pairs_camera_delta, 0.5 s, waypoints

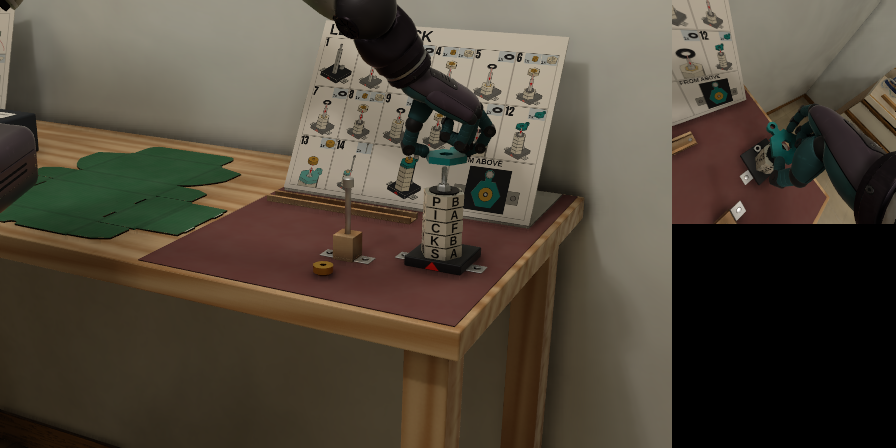R 142 -85 1253, -2 86 51, 100 0 4, 27, tips 17 18 107, 16 76 108, 6 45 63, -10 43 56, -22 42 51. Base. Camera 465, 1 -95 -32

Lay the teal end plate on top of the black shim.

position x=-1 y=+12 z=+2 rotation rx=+0.0 ry=-0.4 rz=-0.1 grip=-15 thumb thumb_x=+0 thumb_y=+11 thumb_z=-3 index index_x=+2 index_y=-12 index_z=-4 middle middle_x=+0 middle_y=-1 middle_z=+0 ring ring_x=+0 ring_y=+0 ring_z=+0 little little_x=+0 little_y=+0 little_z=+0 | base forward=+0 left=+0 turn_left=+0.1
